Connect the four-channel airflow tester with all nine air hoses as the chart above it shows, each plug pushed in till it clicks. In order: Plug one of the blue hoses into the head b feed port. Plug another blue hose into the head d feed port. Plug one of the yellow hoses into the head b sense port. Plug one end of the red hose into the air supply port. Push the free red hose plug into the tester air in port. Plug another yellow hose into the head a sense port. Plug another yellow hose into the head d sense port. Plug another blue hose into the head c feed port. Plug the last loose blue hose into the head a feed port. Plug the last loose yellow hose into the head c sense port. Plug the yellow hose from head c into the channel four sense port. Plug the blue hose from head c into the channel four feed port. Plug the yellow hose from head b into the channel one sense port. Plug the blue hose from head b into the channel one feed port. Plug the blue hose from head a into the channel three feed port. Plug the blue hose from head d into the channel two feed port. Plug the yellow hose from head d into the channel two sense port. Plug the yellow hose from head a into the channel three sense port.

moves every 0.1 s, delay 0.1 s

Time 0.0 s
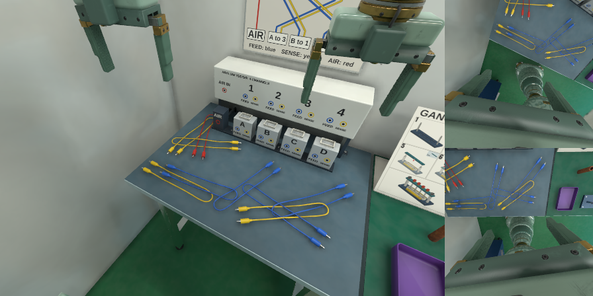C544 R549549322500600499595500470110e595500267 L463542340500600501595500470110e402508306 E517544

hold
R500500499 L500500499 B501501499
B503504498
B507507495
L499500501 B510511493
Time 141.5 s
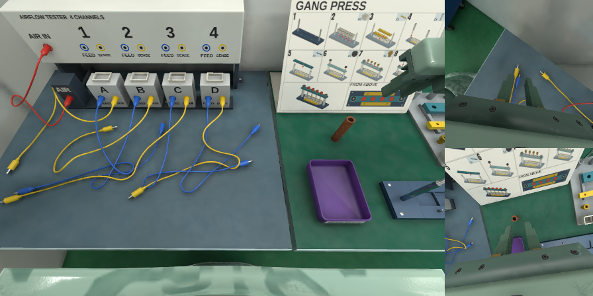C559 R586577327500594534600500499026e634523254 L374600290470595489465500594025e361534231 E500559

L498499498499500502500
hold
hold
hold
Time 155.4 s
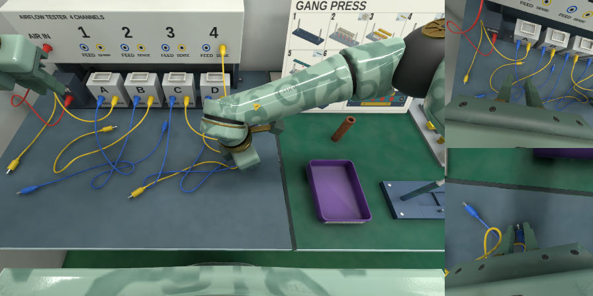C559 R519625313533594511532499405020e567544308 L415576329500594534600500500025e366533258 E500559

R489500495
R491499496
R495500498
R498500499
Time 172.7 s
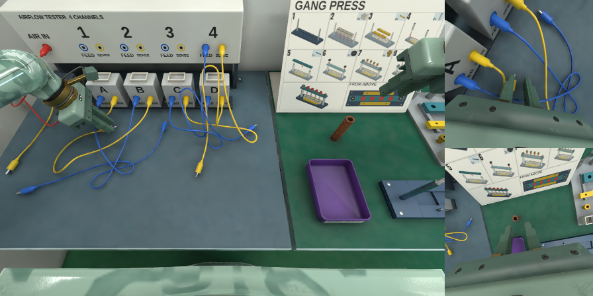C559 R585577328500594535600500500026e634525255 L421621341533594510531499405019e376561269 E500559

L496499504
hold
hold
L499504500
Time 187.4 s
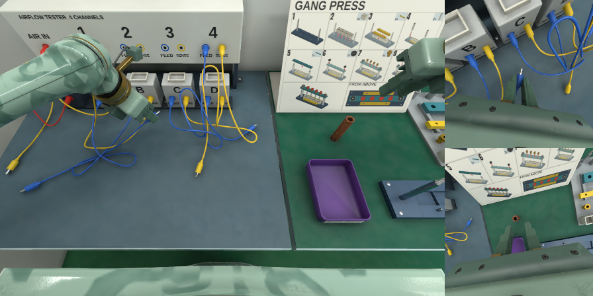C559 R585577328500594535600500500026e634525255 L455605338522594526576500435011e385562280 E500559

L498451501499500500500
L491452503499497500500
L481457506499493500500
L469468510500488500500
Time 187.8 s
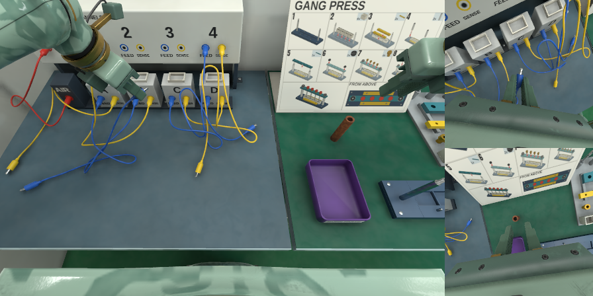C559 R585577328500594535600500500026e634525255 L452585338521594527578500438011e383552283 E500559

L459481513500484500500
L454491514500482500500
L454497514500482501500
L454499514500482501500
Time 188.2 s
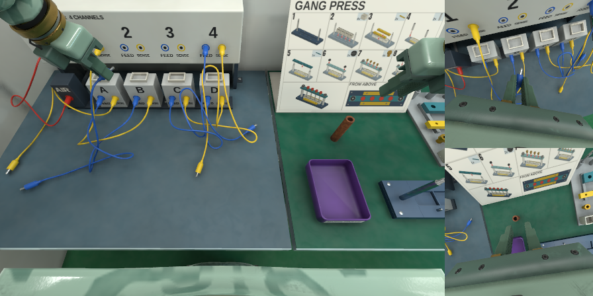C559 R585577328500594535600500500026e634525255 L434577344515594531591499458011e378545278 E500559

L455500515500482500500
L458503521501482500500
L463507528501482501500
L477513535500485501500
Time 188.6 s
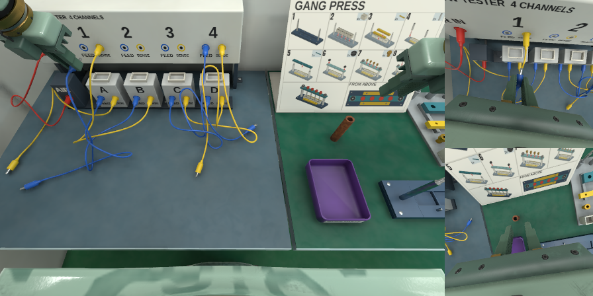C559 R585577328500594535600500500026e634525255 L416578353506594533599499484011e375544274 E500559

L489516538500488501500
L497511525501493501500
hold
hold
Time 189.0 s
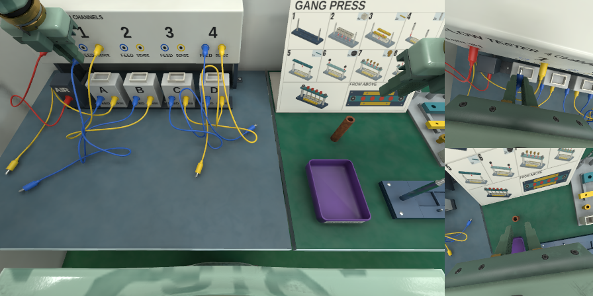C559 R585577328500594535600500500026e634525255 L411583365500594534600500499011e381546281 E500559

L501499499500500500500
hold
hold
hold
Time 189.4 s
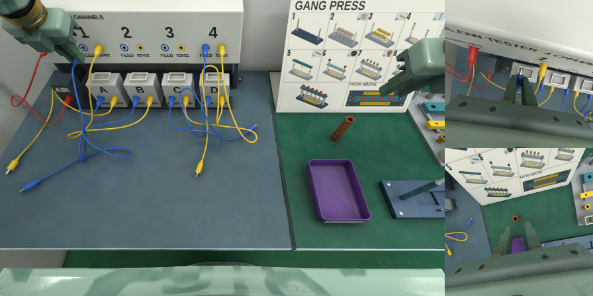C559 R585577328500594535600500500026e634525255 L411583365500594534600500499011e381546281 E500559

hold
L499499504
L499499508
L499498509
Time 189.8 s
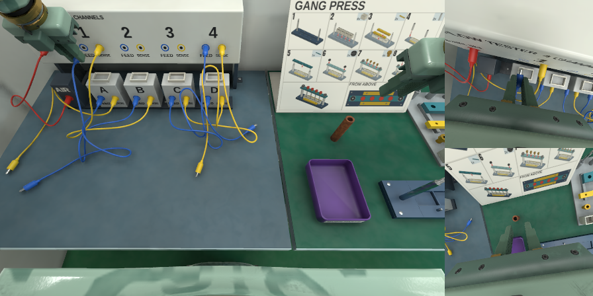C559 R585577328500594535600500500026e634525255 L411583366500594534600500499011e381546282 E500559

L500498508
L500499508
L500500508500499500500
L500500509
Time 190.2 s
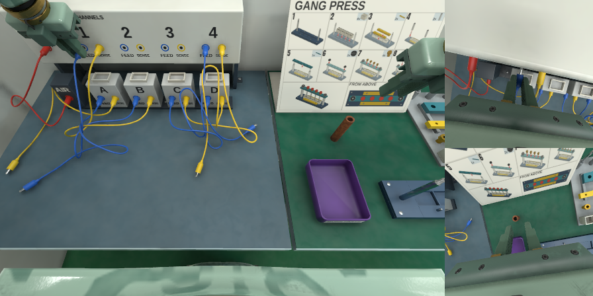C559 R585577328500594535600500500026e634525255 L411583370500594534600500499011e384546285 E500559

L499499509
L499499509
L498500509
hold
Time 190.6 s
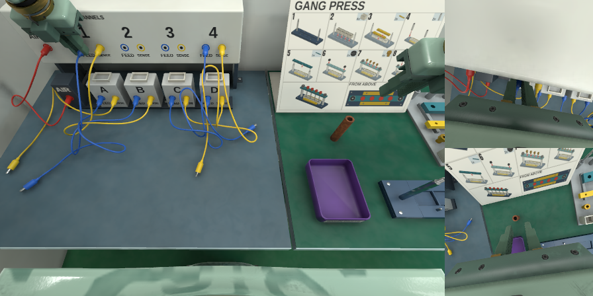C559 R585577328500594535600500500026e634525255 L411583373501595532600500499012e387546288 E500559

hold
L498499501
L498499499
L499499498
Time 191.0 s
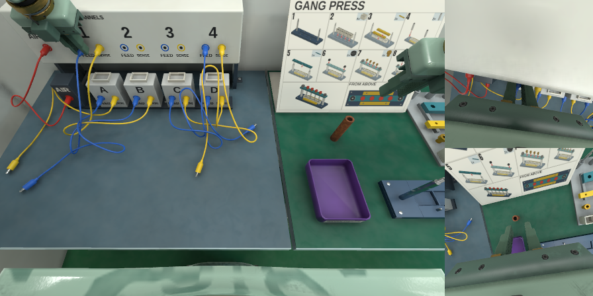C559 R585577328500594535600500500026e634525255 L411583373500594533600500499011e387546288 E500559

hold
L499499499
hold
L499499499500500500514
hold
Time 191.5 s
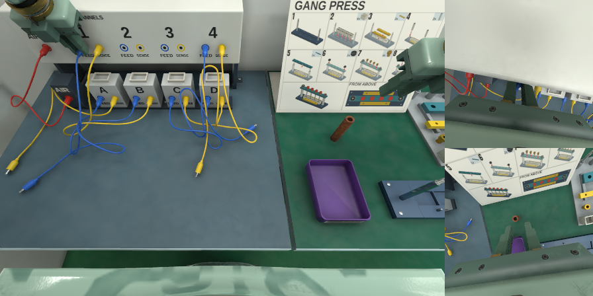C559 R585577328500594535600500500026e634525255 L411583373500594534600500500011e386546287 E500559

hold
hold
L500498498
L500488492
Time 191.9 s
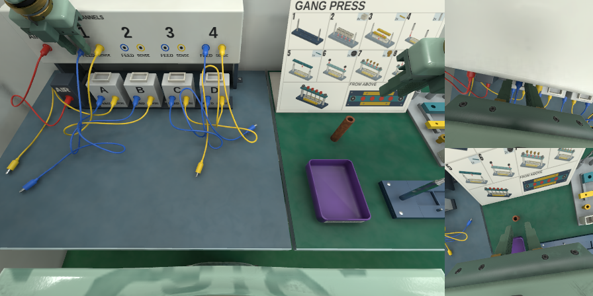C559 R585577328500594535600500500026e634525255 L411583372500594534600500500025e386546287 E500559

L500479483
L500478469
L500483457
L500490450
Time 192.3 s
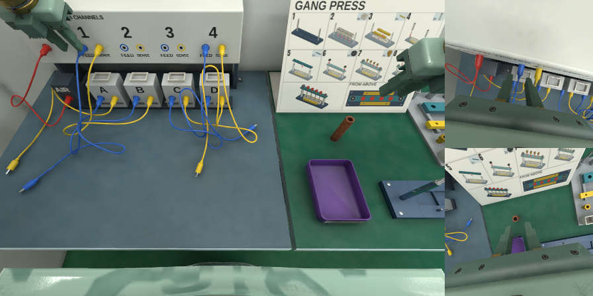C559 R585577328500594535600500500026e634525255 L410576365500594534600500500025e381543282 E500559

L500495448
L500499448
L500501448
L500502448
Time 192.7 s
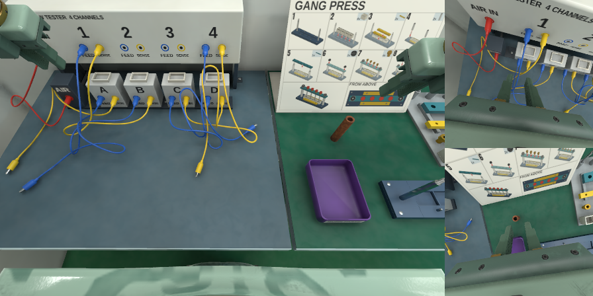C559 R585577328500594535600500500026e634525255 L410574341500594534600500500025e368540263 E500559

L500503450
L500502468
hold
L501501499
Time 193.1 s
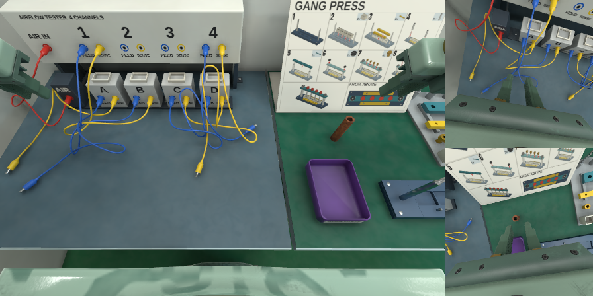C559 R585577328500594535600500500026e634525255 L410575325500594534600500500025e364538252 E500559

hold
hold
L500499500
L500499503501500500500
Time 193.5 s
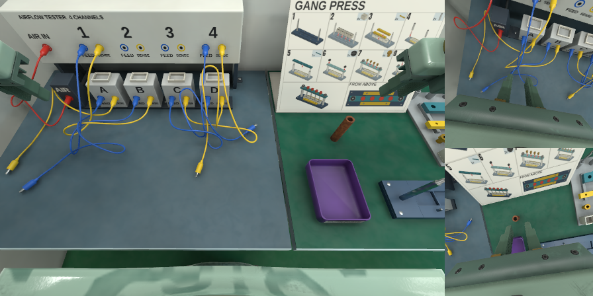C559 R585577328500594535600500500026e634525255 L410575325500594533600500500025e364538252 E500559

L500499506503500500500
L501499509505501500500
L501499512507501500500
L501498516509501500500
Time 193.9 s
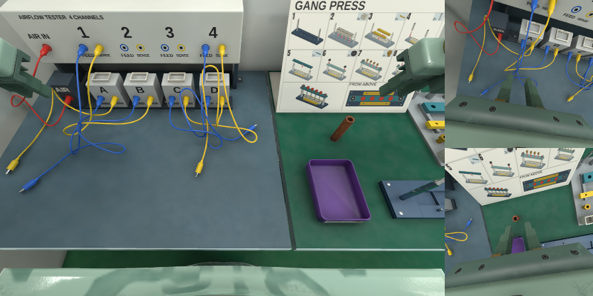C559 R585577328500594535600500500026e634525255 L411575327501593537600500499025e364538252 E500559

L502496519511502501500e499498499
L503495522513503501500e500497500
L503492525515504501500e500498500
L504491527516506502500e499499499
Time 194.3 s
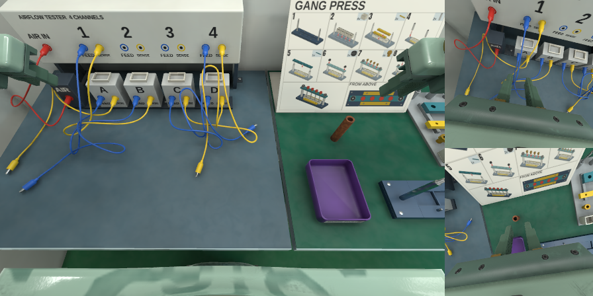C559 R585577328500594535600500500026e634525255 L411573335501586551600501496025e364538253 E500559

L505487528518508503500e500499500
L508484529520510504500e499499499
L510482528522511505500
L513479526523514506500e501500501
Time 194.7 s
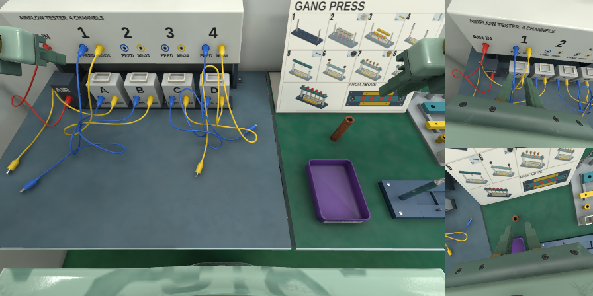C559 R585577328500594535600500500026e634525255 L414569348505570571599507486025e365538254 E500559

L518477523524517508500e500498500
L522474519526519510500e500498500
L526473513526521512500e500498500
L528470508527524516500e499499498
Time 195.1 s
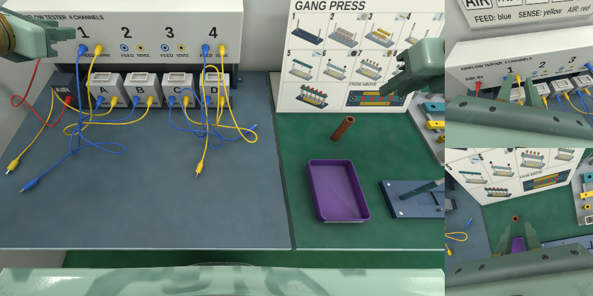C559 R585577328500594535600500500026e634525255 L423557359519540590589530467025e365537254 E500559

L528468502529526520500e499498497
L529471495530526523500e499497497
L532477487530527526500e498497496
L533487479528529528500
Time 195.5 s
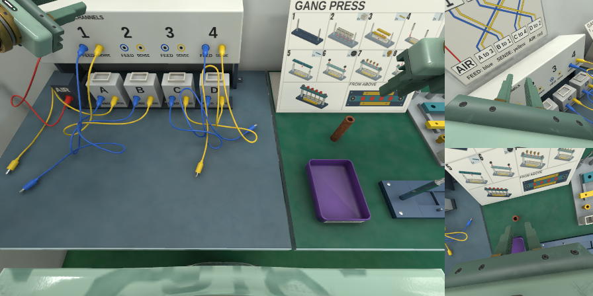C559 R585577328500594535600500500026e634525255 L433547360542514590564565459025e365536254 E500559

L531498473526530530500
L527510468525530532500
L523522464523530533500
L516533462520531534500
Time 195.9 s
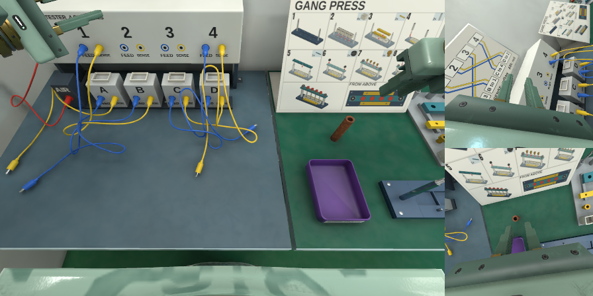C559 R585577328500594535600500500026e634525255 L447545349572509568512596475025e364535253 E500559

L507542461517531535500
L496549461514530536500
L485553463511529535500
L474554466508528535500
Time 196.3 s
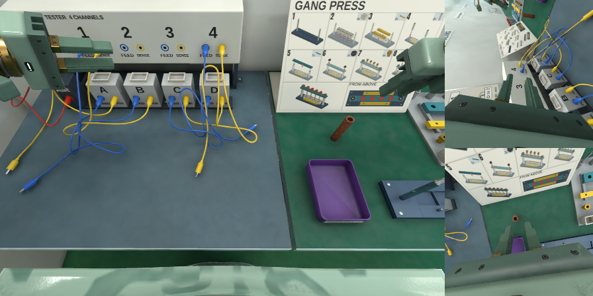C559 R585577328500594535600500500026e634525255 L450563333585536538458590509025e364534251 E500559

L465552469504526534500
L457548471501524533500
L451542473499522532500
L448536476498519531500
